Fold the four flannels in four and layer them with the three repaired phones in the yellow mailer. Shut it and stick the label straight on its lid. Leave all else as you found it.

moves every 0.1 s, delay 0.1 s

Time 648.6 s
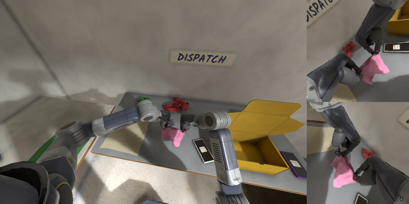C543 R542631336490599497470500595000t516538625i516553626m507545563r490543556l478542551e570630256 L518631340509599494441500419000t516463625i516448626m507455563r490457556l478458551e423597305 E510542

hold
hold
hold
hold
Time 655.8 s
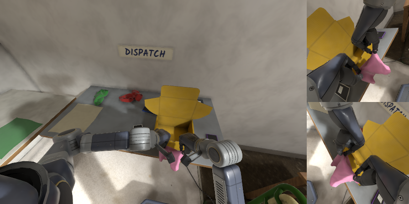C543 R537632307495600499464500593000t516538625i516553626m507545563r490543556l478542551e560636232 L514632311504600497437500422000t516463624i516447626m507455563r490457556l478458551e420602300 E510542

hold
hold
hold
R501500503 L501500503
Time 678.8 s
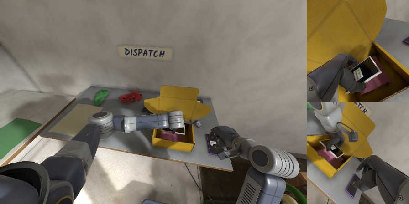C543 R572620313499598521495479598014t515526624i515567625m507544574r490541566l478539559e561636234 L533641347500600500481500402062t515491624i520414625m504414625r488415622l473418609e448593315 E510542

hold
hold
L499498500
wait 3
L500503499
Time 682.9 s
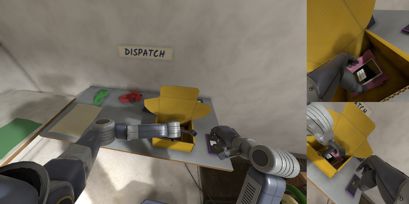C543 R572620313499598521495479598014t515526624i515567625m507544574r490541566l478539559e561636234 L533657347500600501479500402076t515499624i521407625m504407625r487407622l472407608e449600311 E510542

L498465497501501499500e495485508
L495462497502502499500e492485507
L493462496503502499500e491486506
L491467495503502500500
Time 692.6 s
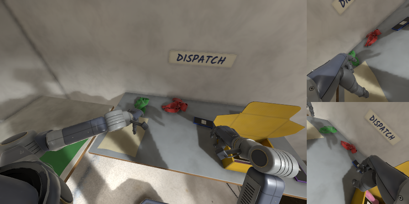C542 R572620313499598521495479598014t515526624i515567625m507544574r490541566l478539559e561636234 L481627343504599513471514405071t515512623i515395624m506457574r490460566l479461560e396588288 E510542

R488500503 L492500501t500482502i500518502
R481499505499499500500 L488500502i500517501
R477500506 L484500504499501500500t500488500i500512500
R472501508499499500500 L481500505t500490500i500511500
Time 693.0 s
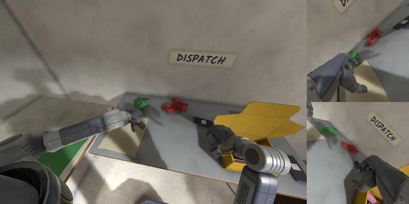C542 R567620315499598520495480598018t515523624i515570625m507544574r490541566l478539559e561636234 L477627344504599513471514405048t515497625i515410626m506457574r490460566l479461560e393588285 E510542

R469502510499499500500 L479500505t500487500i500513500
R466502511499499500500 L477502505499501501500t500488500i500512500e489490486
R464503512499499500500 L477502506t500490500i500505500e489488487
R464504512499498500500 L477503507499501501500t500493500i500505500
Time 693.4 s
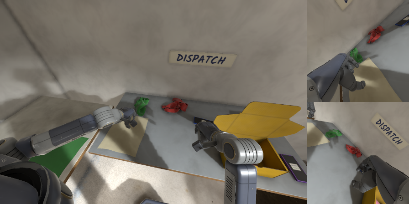C542 R554621319499598518493482598019t515523624i515570625m507544574r490541566l478539559e563636238 L468628347504599512469512406028t515484625i515424625m506457574r490460566l479461560e389585278 E510542

R465505512499498500500 L477504506t500498500
R465505512499499500500 L478504506499500500500i500502500
R466506512498499500500 L479504506499501500500t501495499i500506499m500499499r500500498l500500498
R467507512498498500500 L480504506499501501500t500499500i499500500m500499500r500500499l500500499
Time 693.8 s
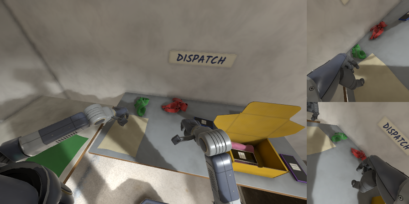C542 R538623325499599516491484598019t515523624i515570625m507544574r490541566l478539559e563634245 L458630350503599510469511406021t515479625i515428625m506457574r490460566l479461560e385582272 E510542

R467508512 L481505505499501501500t500495499i500504499
R468508511499499501500 L481505505499501500500t500501500i500499500r500500501
R469508511499498501500 L482505506499500500500e497492496
R470509512499498500500 L484506505499500500500
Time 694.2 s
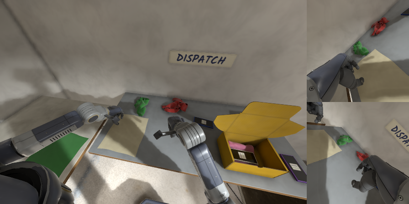C543 R523627330499599513489487599019t515523624i515570625m507544574r490541566l478539559e562632253 L449632353503600508467509406016t515475624i515431625m506456574r490460565l478461559e383579268 E510542

R470509512499499500500 L485506505499501501500
R470509511499499500500 L485507505499501501500
R471510511499498500500 L485508505498500501500
R472512512498498500500 L486511505
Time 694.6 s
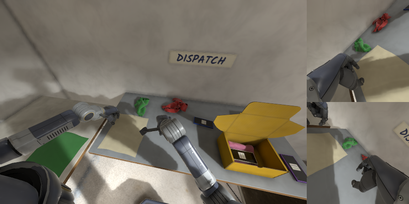C543 R509631336499599511487489599019t515523624i515570625m507544574r490541566l478539559e559629261 L442635355502600506466507406018t515477624i516430625m506456574r490460566l478461559e382577267 E510542

R473514512497498501500 L488513505498500501500
R474517512497498500500 L488516505
R474520512497498500500 L489517505498500501500
R475523512497498500500 L489519505
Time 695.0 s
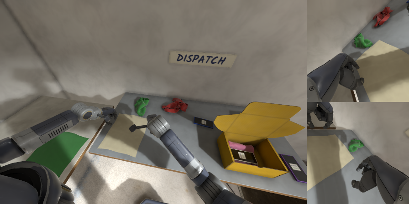C543 R496638341499600506484494598019t515523624i515570625m507544574r490541566l478539559e554626268 L435642358501600503466503406018t515477624i516430625m506456574r490460566l478461559e383579267 E510542

R476524511498498500500 L490520504499500500500e503505505
R478525510498499500500 L490520504498500501500e503505506
R480524510498499500500 L492518504e504507506
R483521509498499500500 L494517503499500501500
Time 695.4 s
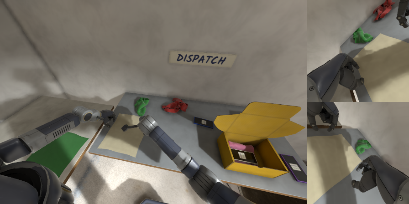C543 R484650347500600501481499598019t515523624i515570625m507544574r490541566l478539559e548621273 L430652361500600500466500406018t515477624i516430625m506456574r490460566l478461559e384582269 E510542

R486518507498498500500 L495515502
R490514505 L497511501499500500500
R493509503 L498507501
R497504501 L499503500
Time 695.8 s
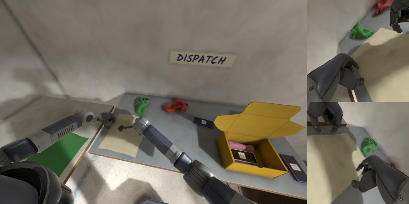C543 R479657350501600498479502598019t515523624i515570625m507544574r490541566l478539559e545619275 L428658361500600499466499406018t515477624i516430625m506456574r490460566l478461559e386584270 E510542

R500501500500500500500
hold
hold
hold
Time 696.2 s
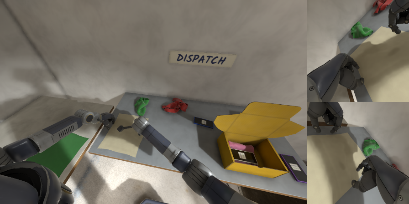C543 R478659351501600498479502598019t515523624i515570625m507544574r490541566l478539559e544619276 L427659362500600498466498406018t515477624i516430625m506456574r490460566l478461559e386585270 E510542

hold
R502499498
L502498499
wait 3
R502502499 L501502499
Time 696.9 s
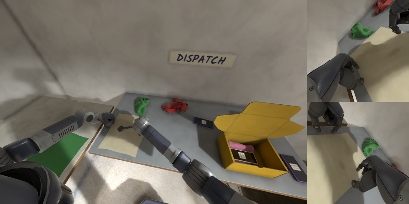C543 R478658351501600498479502598019t515523624i515570625m507544574r490541566l478539559e544619276 L428658362500600498466498406018t515477624i516430625m506456574r490460566l478461559e386585271 E510542

R503505499 L501505499
R504507499 L502507499501500500500
R504508499501500501500 L502508499
R504508499 L501508499501500500500
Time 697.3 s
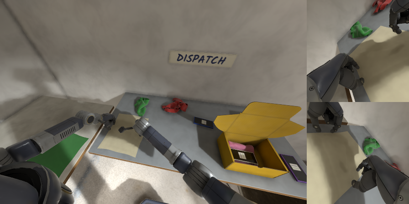C543 R479661351500600499479501598019t515523624i515570625m507544574r490541566l478539559e544619275 L428661362500600499466499406018t515477624i516430625m506456574r490460566l478461559e386586271 E510542

R503508499501500500500 L501508499
R502509499501500500500 L501508499
R501509499 L501508499
R501507499e502499502 L501507498
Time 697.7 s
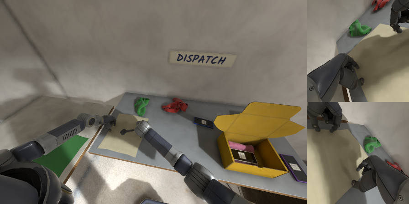C543 R480665351500600500479500598019t515523624i515570625m507544574r490541566l478539559e545621273 L428665362500600500466500406018t515477624i516430625m506456574r490460566l478461559e387589271 E510542

R500505499 L501506498
hold
R501502499t500501500 Lt500497500i500501500
Lt500492499i500506499m500500498r500499498l501499499
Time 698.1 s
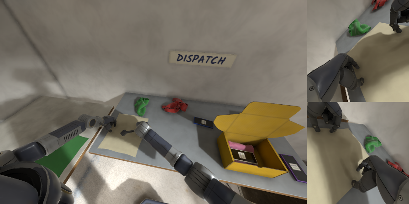C542 R480667351500600500479500598019t515523624i515570625m507544574r490541566l478539559e546621274 L428667362500600500466500406018t515476624i515430625m506456574r490460566l478461559e388590271 E510542

R501502499 Lt501488498i501510498m500500497r500500497l501500497
hold
Rt501504500i500497500 Lt501494499m500500497r500500497l501500497
Ri500496500 Lt500497500i500504500m500500497r500500497
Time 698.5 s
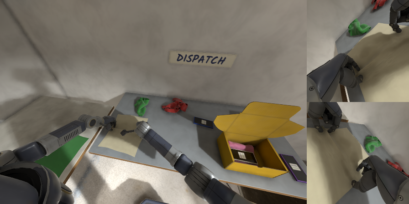C542 R480667351500600500479500598020t515522624i515570625m507544574r490541566l478539559e546620274 L428667362500600500466500406004t516466623i516438623m506456571r490460563l479461557e388590271 E510542

Ri500496500 Lt500497500m500500497r500500497l500500498
Rt500505500i500495500 Lt500497499i500503500m500500497r500500497l500500498
Ri500495500 Lt500496499i500504499m500500497l500500498
Rt500504500i500495500 Lt500496499i500504499m500500497r500499497l500499498
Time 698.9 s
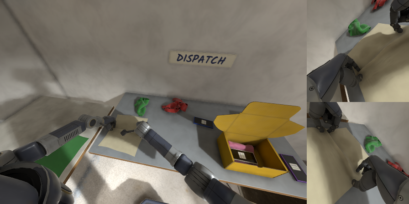C542 R480667351500600500479500598014t515525624i515566625m507544574r490541566l478539559e546621274 L428667362500600500466500406000t516463622i516441623m506456567r491460560l479461554e388590271 E510542

Rt500505500i500495500 Lm500500497l500499498
Rt500505500i500495500 Lm500499498
Rt500505500i500494500 Lt500498500i500502500r499499499l500499499
Rt500505500i501494500 Lm500499499
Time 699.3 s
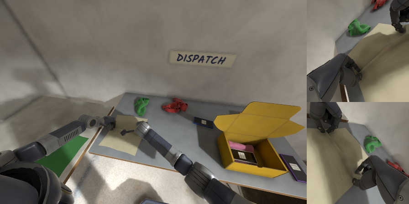C542 R479667351500600500479500598008t515529625i515561626m507544574r490541566l478539559e546620274 L428667362500600500466500406000t515461622i516444623m506456564r491459557l479460552e388591271 E510542

Rt500505500i501493500 Lr499499499l500499499
Rt500505500i501492499 Lt500497500i500503500r500499499
Rt500506500i501492499
Rt500506500i501492498 Lr500498499
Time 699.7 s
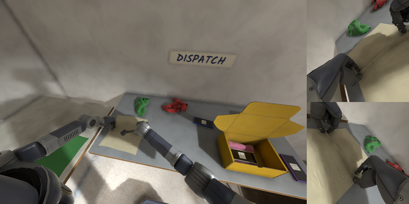C542 R479667351500600500479499598000t515534625i516554626m507544574r490541566l478539559e546621274 L428667362500600500466500406000t515460623i516444623m506455563r490458556l478459551e388591271 E510542

Rt500506499 Lt501495499i501504499
Rt500503499i500498499 Li501505499
Rt501508498i501493498m500500499r500500499
Rt501513496i502489496m500500497r500500497l501500497
Rt501515496i502488496 Lt500494498i500506498
Rm500500497r500500497
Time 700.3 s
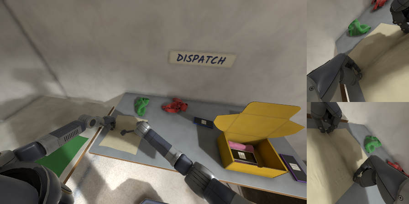C542 R479666351500600500479500598000t515536625i517550625m507544573r490541564l479539558e546621274 L428667362500600500466500406000t516460623i517445624m506455563r490457556l478458551e388590271 E510542

Rm500500497r500500497l501501498
Rt501515495i502488495m500500497l501501498
Rm500500497r500500497l500500498
Rm500500497r500500497l500500498
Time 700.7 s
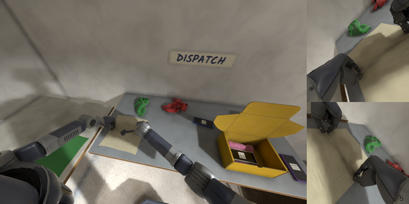C542 R479666351500600500479500598000t515536625i517549625m507544569r490541561l479540555e546620274 L428667362500600500466500406000t515460623i516445624m506455563r490457556l478458551e388590271 E510542

Rm500500497l500500498
Rm500500497r500501497l500501498
Rm500500497l500501498
Le499496502
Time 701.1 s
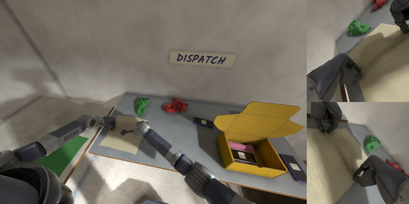C542 R479666351500600500479500598000t515537625i517550625m507544566r490541558l479540553e546621274 L428667362500600500466500406000t515460623i516445624m506455563r490457556l478458551e388590271 E510542

R501501499m500501498r500501499l500501499 L500499499
R501498499 L500496499
R501493498r500501499 L501492499
R501489498r499501499 L501488499
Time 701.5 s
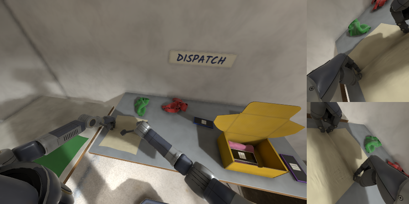C543 R480666351500600500479500598000t515537625i517550625m507545563r490542557l478542551e546620274 L428666362500600500466500406000t515460623i516445624m506455563r490457556l478458551e387589271 E510542

R501488498 L502486499
R500487499 L502487499
R501488499 L502488499
R501488499 L501489499
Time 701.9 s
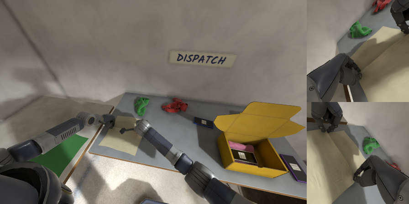C543 R480661351500600500479500598000t515537625i517550625m507545563r490543556l478542551e546620275 L429661362500600500466500406000t515460623i516445624m506455563r490457556l478458551e386586271 E510542

R500488499 L501488499
R500489499 L502488498
R500490499 L502490498
R501492499 L501492499
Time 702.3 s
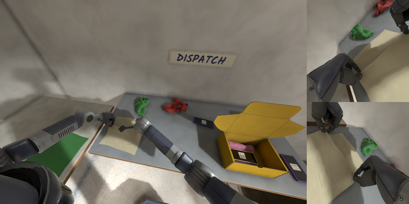C543 R479657351500600500479500598000t515537625i517550625m507545563r489543556l478542551e546619275 L429657362500600500466500406000t515460623i516445624m506455563r490457556l478458551e386585270 E510542

R501495499 L501495499
L501498499
hold
hold
